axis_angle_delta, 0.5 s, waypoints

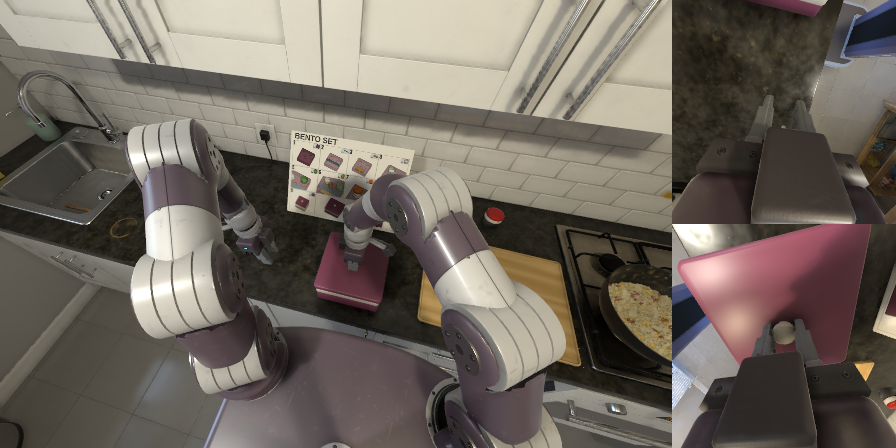R 393 59 115, 2 0 -100, 100 -1 2, 31. L 338 301 142, 0 -21 -98, -100 0 0, 30. Base. Camera 9 18 829, 57 15 -81, 25 -97 0

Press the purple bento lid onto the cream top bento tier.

right position: -0.1 0.1 -1.8; rotation: -0.19 0.97 0.16 0.3; gripper: 2.1
left position: 0.1 0.1 0.0; rotation: -0.01 0.98 0.20 0.1
base: 0.0 0.0 0.0
